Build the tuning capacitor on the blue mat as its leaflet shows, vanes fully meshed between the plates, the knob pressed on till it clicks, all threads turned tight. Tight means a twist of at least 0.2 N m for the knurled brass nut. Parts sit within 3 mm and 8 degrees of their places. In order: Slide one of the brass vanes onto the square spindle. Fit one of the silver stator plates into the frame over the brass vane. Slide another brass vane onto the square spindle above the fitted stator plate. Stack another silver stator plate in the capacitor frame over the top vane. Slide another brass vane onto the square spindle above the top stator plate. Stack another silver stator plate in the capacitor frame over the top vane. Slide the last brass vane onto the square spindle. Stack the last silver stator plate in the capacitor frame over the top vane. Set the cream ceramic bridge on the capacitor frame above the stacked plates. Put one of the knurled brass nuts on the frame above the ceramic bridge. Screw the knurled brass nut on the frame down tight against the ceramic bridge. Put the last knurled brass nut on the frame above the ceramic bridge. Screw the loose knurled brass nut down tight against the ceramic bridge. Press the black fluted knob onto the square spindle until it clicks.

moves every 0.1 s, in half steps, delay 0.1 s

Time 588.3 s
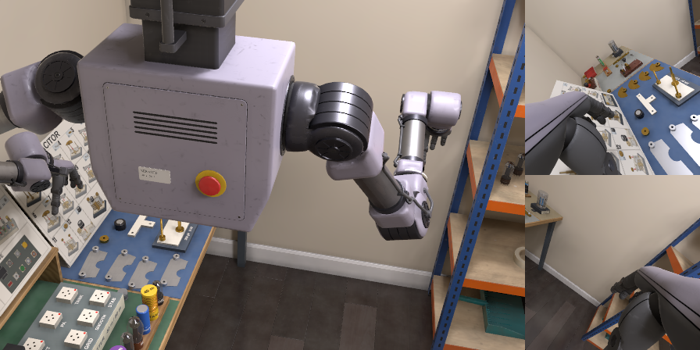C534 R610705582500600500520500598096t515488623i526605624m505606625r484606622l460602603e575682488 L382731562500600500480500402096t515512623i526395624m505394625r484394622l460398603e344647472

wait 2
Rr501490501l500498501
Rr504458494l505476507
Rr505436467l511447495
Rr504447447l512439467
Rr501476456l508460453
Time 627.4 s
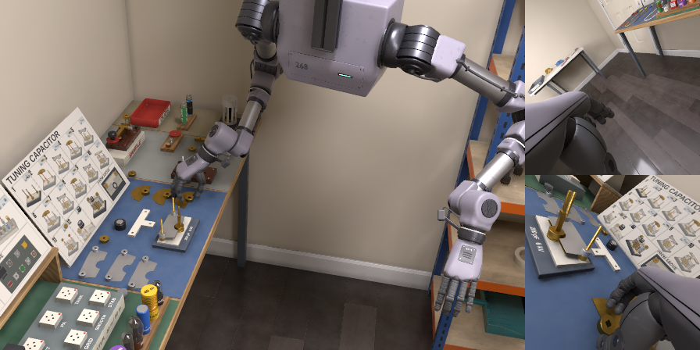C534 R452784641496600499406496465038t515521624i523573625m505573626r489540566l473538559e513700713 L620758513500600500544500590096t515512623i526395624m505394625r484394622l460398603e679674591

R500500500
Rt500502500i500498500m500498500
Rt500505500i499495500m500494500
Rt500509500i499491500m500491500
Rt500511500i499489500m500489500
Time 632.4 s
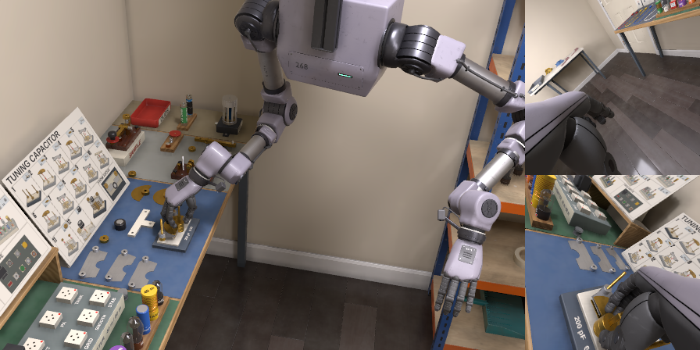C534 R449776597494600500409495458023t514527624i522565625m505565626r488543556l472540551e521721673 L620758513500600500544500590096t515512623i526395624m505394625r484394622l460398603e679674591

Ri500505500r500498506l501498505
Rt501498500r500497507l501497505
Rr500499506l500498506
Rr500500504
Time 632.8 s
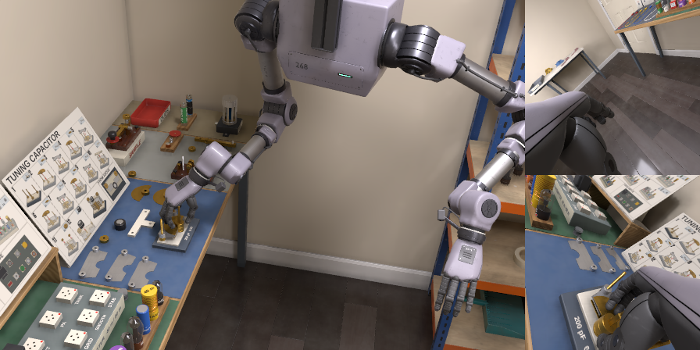C534 R449776597494600500409495458033t515522624i523570625m505571626r489540562l473538556e521721673 L620758513500600500544500590096t515512623i526395624m505394625r484394622l460398603e679674591

Rr500500503l500500503
hold
Rr500500501
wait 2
R500484500500498500500
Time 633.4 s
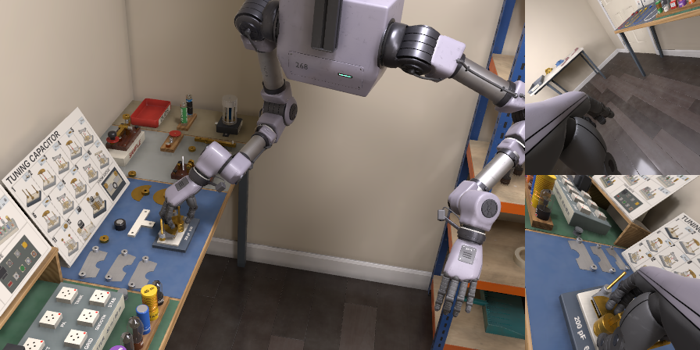C534 R449776597494600500409495458033t515523624i523570625m505571626r489540566l473538559e521721673 L620758513500600500544500590096t515512623i526395624m505394625r484394622l460398603e679674591

R500462500500496500500
R500432500500494500500
R498408498500490500500i500499500m500498499
R485408482500484500500i500501500m500499499
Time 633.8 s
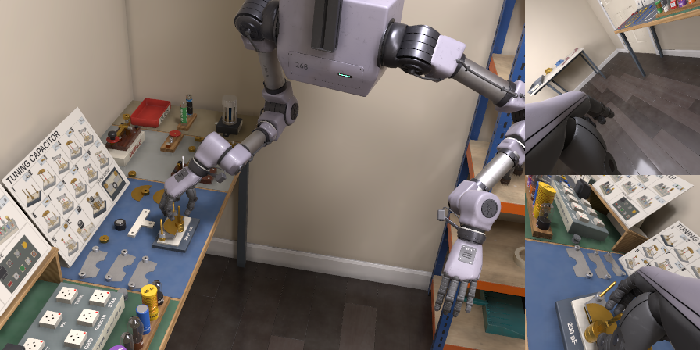C534 R449763597494600500411495454033t515523624i523570625m505571625r489540566l473538559e523721673 L620758513500600500544500590096t515512623i526395624m505394625r484394622l460398603e679674591

R470426460498476498500t500504500i500498500m500497499r500500499
R451464436498468498500t500500501i500499500m500499500r500500501
R441502423498464500500i500501500m500501500r500500501
R441540423498462500500t500504499i500498500m500498500r500500499
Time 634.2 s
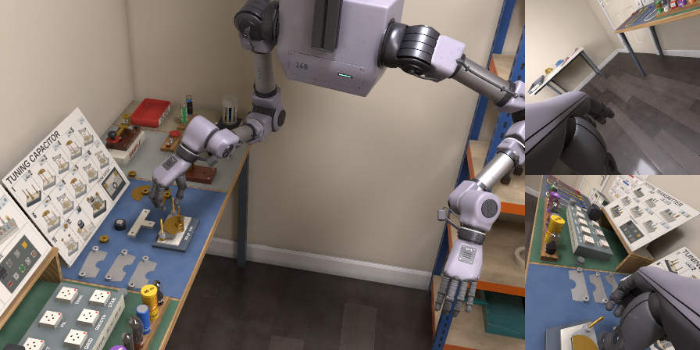C534 R442754587495600498421495439030t515524624i522569625m505569625r489540566l473538559e512724669 L620758513500600500544500590096t515512623i526395624m505394625r484394622l460398603e679674591

R448564431498462500500t500502500i500499500m500500501r500500499
R454578441498462500500t500505499m500499500
R459580446498466500500t501508498i500497499m500497499r500500498l500500498
R468564460498474500500t500499500i500499500m500499500r500500501l500500501
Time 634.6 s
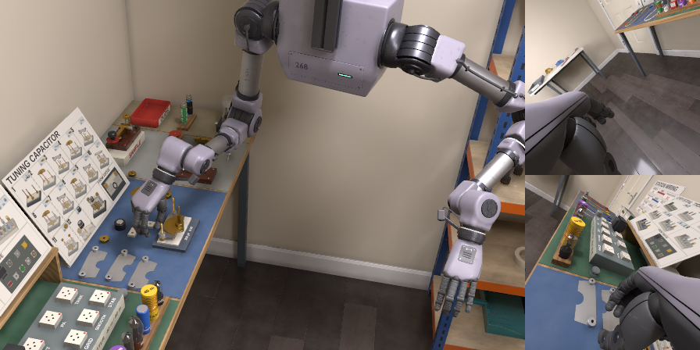C534 R432767573496600497440495420026t515527624i522568625m505568625r489540565l473538559e494726663 L620758513500600500544500590096t515512623i526395624m505394625r484394622l460398603e679674591

R479542473498484500500l500500501
R492524488498492500500i500501501l500500501
hold
hold
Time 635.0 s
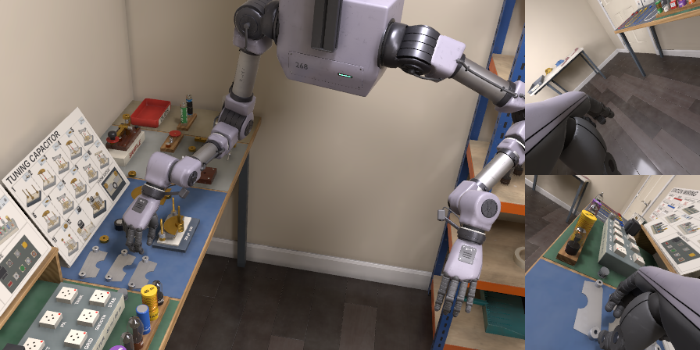C534 R428775568497600495449495414026t515526624i522568625m505567625r489540566l473538560e487726658 L620758513500600500544500590096t515512623i526395624m505394625r484394622l460398603e679674591

hold
R500510500
R500522500
R500538500
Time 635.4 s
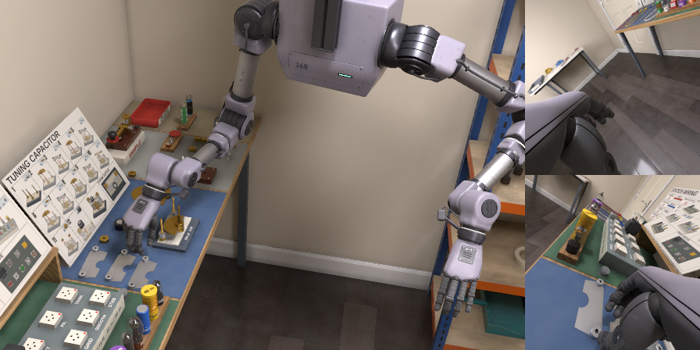C534 R428776568497600495449495414027t515526624i522568626m505567625r489540566l473538559e487726658 L620758513500600500544500590096t515512623i526395624m505394625r484394622l460398603e679674591

R500544500
R500540500
R500528500
R500514500
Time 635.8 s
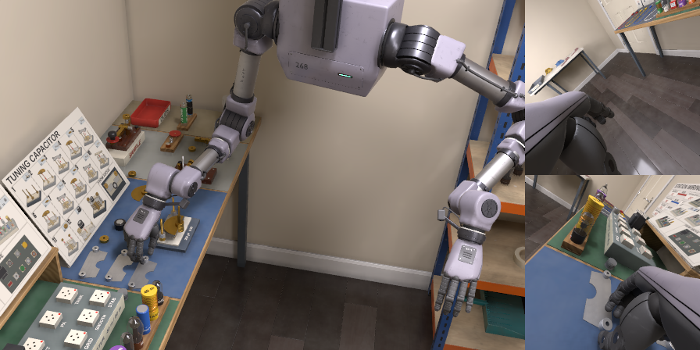C534 R428784568497600495449495414027t515526624i522568626m505567625r489540566l473538559e488726657 L620758513500600500544500590096t515512623i526395624m505394625r484394622l460398603e679674591

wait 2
Rt500502500i500497500m500498500
Rt500505500i499494500m500495500
hold
Rt500504500i499494500m500495500
